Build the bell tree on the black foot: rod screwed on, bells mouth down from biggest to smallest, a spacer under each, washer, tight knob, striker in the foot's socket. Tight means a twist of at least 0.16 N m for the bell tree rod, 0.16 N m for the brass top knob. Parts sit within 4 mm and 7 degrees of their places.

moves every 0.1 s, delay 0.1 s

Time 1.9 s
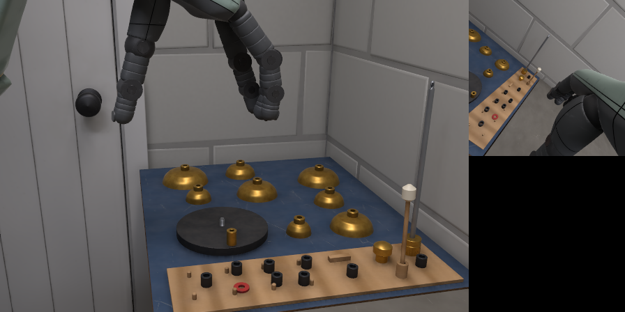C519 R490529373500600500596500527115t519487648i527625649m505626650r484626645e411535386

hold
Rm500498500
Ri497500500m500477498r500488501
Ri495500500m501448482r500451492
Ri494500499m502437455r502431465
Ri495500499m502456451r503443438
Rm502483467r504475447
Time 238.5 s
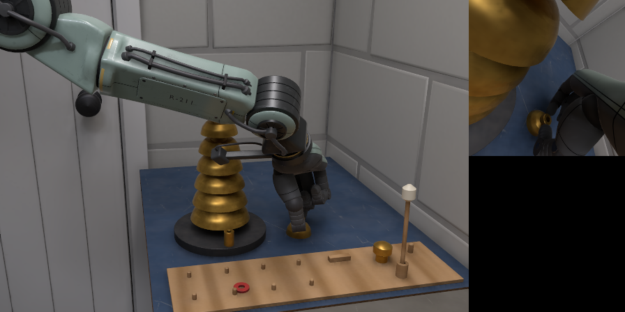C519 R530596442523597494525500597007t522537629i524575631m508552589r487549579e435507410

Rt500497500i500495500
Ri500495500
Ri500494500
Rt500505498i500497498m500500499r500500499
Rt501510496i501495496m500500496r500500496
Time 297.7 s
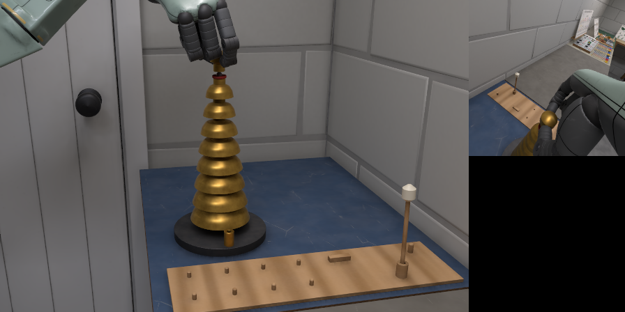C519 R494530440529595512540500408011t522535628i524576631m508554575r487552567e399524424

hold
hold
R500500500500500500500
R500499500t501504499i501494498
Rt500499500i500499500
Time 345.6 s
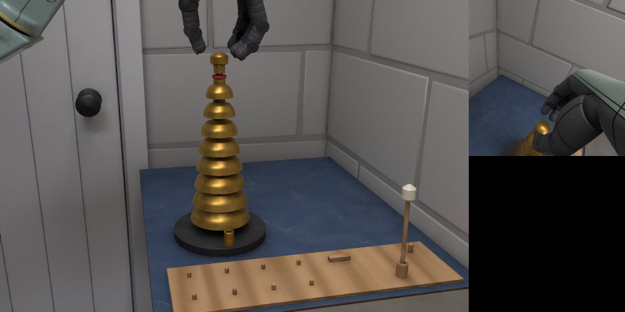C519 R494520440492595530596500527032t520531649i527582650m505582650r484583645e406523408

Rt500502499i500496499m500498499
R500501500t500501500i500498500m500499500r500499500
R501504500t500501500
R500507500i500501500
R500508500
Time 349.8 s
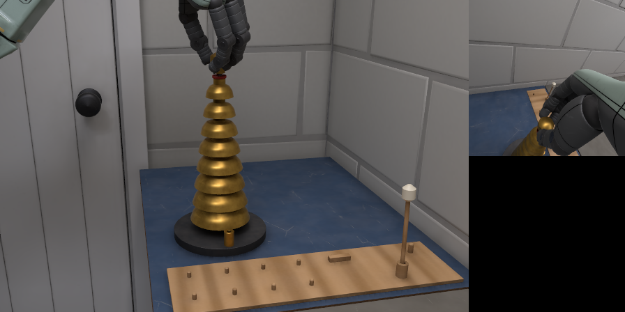C519 R494524441517595526584500446018t516538648i527575650m505576651r484569645e395526416

R500500499500510500500
hold
Rt512526491m500488495
hold
Rt510521493i499488496m500491496
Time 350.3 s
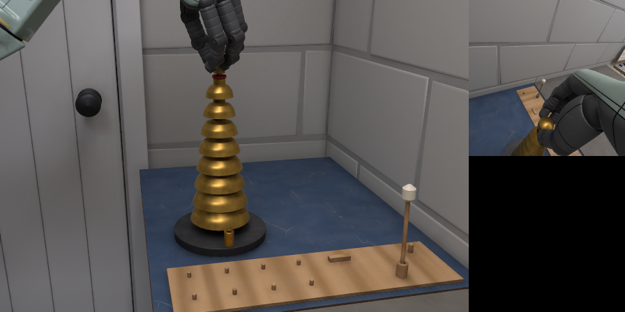C519 R494524441519595524578500437018t515538648i528575650m505576650r484569645e395526418

Rt503508498i500495499m501497499
Rt499500500i500501500m501501500
Rt500499500r500501500
Rm500501500r500502500
Rt500500499i500501499m500502500r500502500
Rt499499499i500503499m500503500r500503500
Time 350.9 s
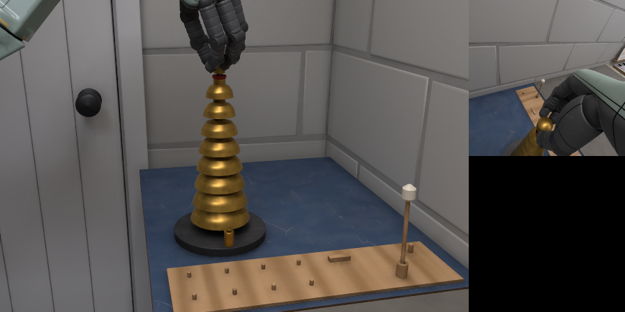C519 R494524440520595524577500436023t515535648i528576650m505577650r484571645e396526418

Rt499498500i500504500m500503500r500503500
R500500500500499500500i500502501
R500500499500488500500
R500500498500476500500t502500500r500503500
R500499497500470500500t503500501r500506500
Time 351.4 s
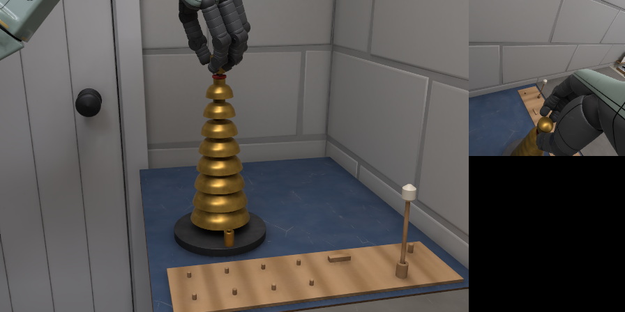C519 R494525440516595526585500447028t515533648i528580650m505581650r484574645e395527415

R501499498500469500500t504500501
R502500498501469500500m500499500
R502500499501469500500i499500500m500499499
R502500500501469500500
R502500499501470500500
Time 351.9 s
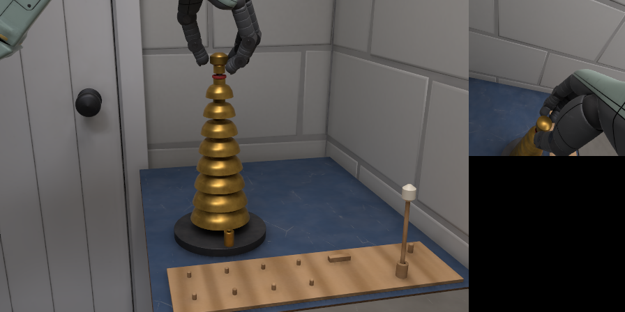C519 R494524440498595531600500504028t519533649i527580650m505580650r484580646e400525409

R501499499500481500500
R500499499500494500500
hold
hold
hold
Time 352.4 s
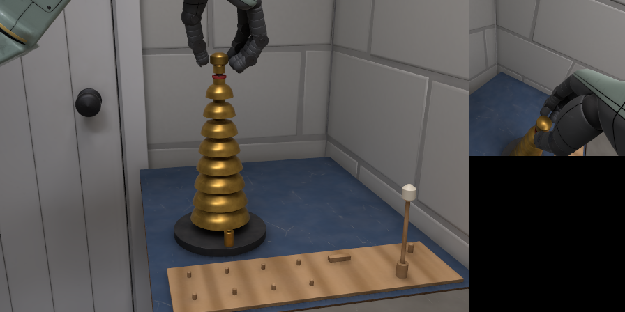C519 R494524439491595530596500527028t519533649i527580650m505580650r484580646e403524408

hold
Rt501504500i500499500m500497501r500497500
Rt501506500m500496501r500495500
Rm500495500r500495500
Rt500501500m500494500r500495500
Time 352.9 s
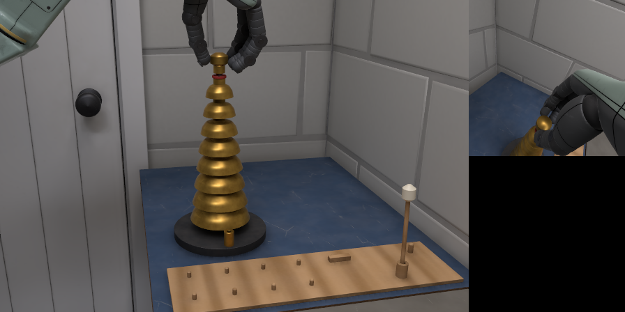C519 R494524439491595530596500526023t519537649i527580650m505577651r484576646e403524408

Rt500504499i500496499m500498499r500496500
Rt501515496i500490498m500496498
Rt502521493i500488497m500494497
hold
Rt502520494i500488497m501494498r500499500
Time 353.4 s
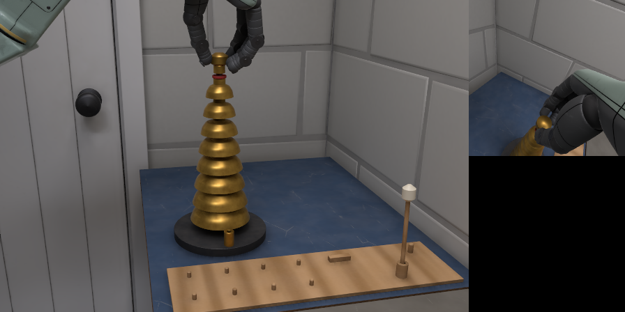C519 R494524439491595530596500526018t519539649i527578650m505574650r484571646e403524408

Ri499487496
Rr500499500
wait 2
R500500501500506500500t502521493i500487496
R499500501500513500500
R499500501500515500500t503523492i499486496m500493497
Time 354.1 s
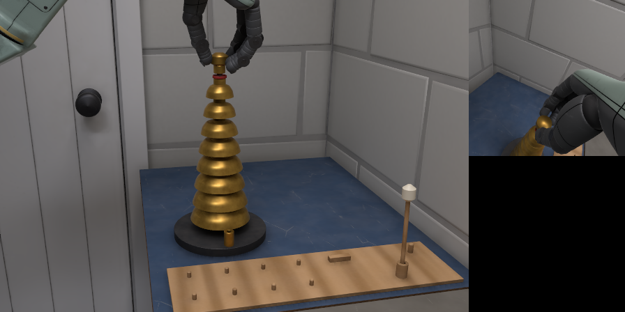C519 R494524439494595530599500517018t518539649i528578650m505575650r484570645e401525409

R499500501500516500500t505525491i499485495m500492497
R499500500500516500500t507527490i499484495m501490496
R500500500500516500500i499483494m501490496
R500500500500516500500t509526491
R500500500500516499500t511526491
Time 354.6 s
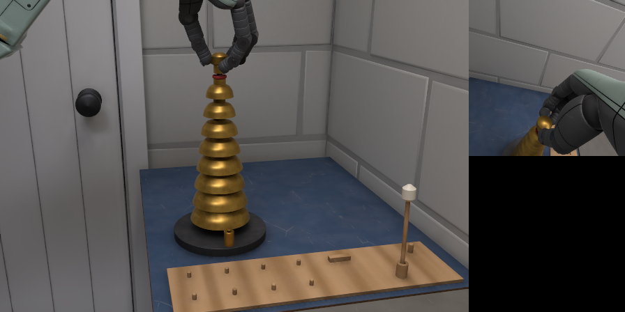C519 R494524440503595531599501487017t514540648i528577650m505575650r484570645e396526411

R500500500500515500500
R500500500500515500500
R500501501499516500500t514526491
R500501501500516500500
R500501502500516500500t515527490m500494497
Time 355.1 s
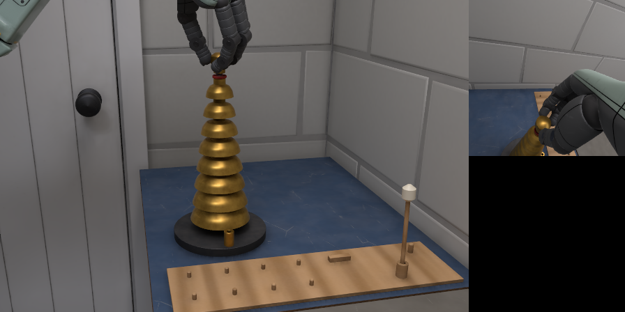C519 R493524439513595529591500459015t513541648i528577650m505572649r484570645e394527414

R500501502500516500500
R501501503500516500500t517526490i498482494m500497499
R501500503499515500500
R502500503500509500500
Rt517524491m501497499
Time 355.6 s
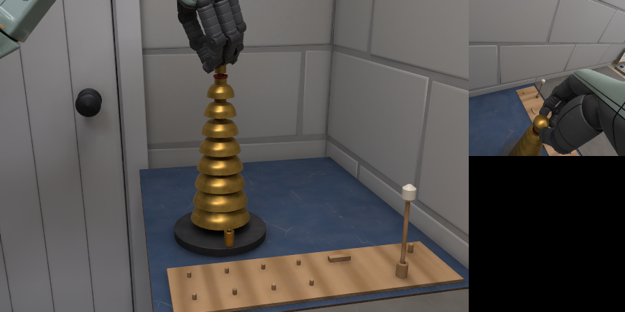C519 R493524439520595524577500437011t514543647i528578650m505568647r484570645e395526417

hold
Rt518524491i498480493
Rt513518494i499485495
Rt505506499i500495499m499500500
Rt499500500i501500500m500501500
Rt500499500i500501500r500501500
R501501503m500502500r500502500
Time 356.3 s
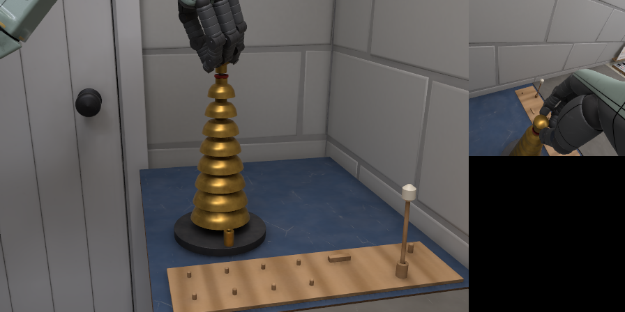C519 R493524439520595524577500436013t512541647i528580650m506567647r484570646e395526417

Rt502500500i500501500r500502500
Rt503498500i500503500m500505501r500504500
Rt505493501i500504500m500510502r500507500
Rt508492501i500502500m500512503r500507500
Rt508493501i500499500m500511502r500505500
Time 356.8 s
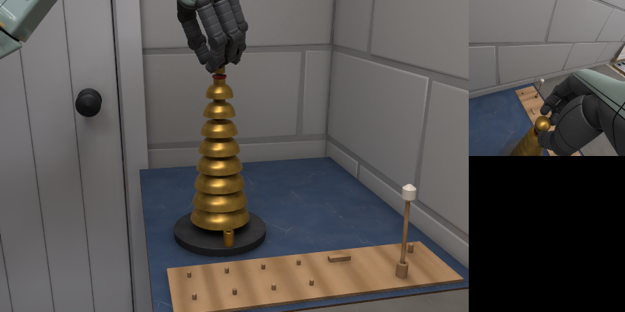C519 R494524440520595524577500436027t517534648i528584650m505577649r484578645e395526417

R500500500500498501500t503497501i499498500m500503501
R500500500500490500500t500501500i499497499m500499500
R501500500500481500500t499502500
R502500499500476500500i500498500
R502500498500475500500
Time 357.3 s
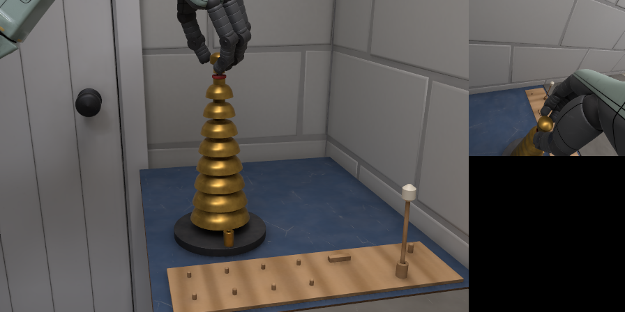C519 R494524440513595528591500458028t520533649i527580650m505580650r484580646e395527414

R501500499500476500500
R501500499500476500500
R501500499501476500500
R501500499501478500500
R501499499500487500500
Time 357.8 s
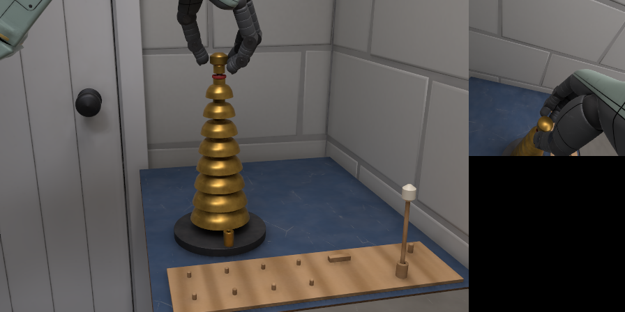C519 R494524440499595531600500503028t520533649i527579650m505580650r484580646e398526410

hold
hold
hold
hold
R500500500t500501500i500498500m500499500r500498500
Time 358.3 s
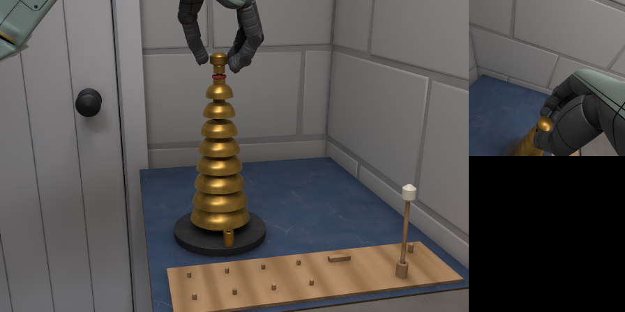C519 R494524440498595531600501506028t520533649i527579650m505580650r484580646e399526410

Rt500504500i500494500m500495500r500495500
Rt500504500r500495500
Rt500504500i500499500m500495500r500495500
Rt500499500m500495500r500495500
Rt500505498i500494498m500499499r500495500
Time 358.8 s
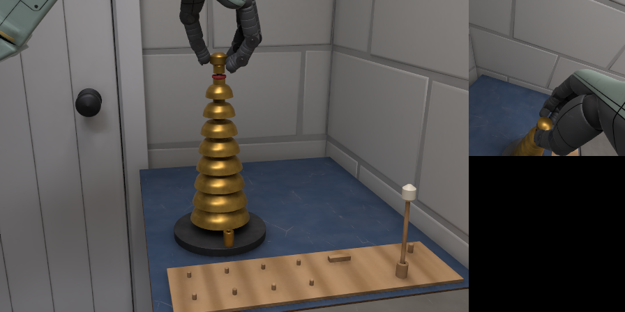C519 R494524440498595531600500506022t520535649i527577651m505575650r484573646e399526410

Rt501515496i500488497m500497498
Rt502524492i500484495m500494497
Rt502521494
Rr500499500
Rt502521493
Ri498484495
Rt502522493m501493498
R500500500500501500500m501493497
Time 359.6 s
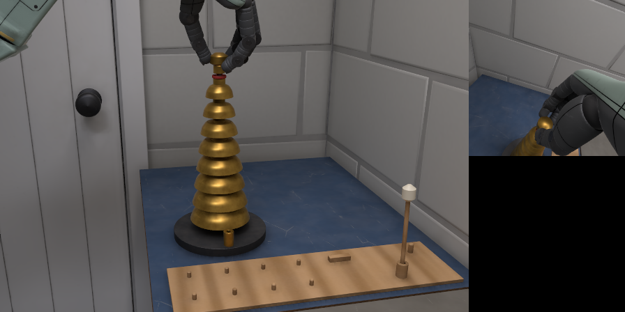C519 R494524440498595531600500506018t519538648i527575650m505575650r484569646e399526410

R500500500500507500500t503523492i499483494
R499500500500513500500
R499500500500515500500t504525491i499482494m500492497
R499500500500516500500t506525491
R500500499500517500500
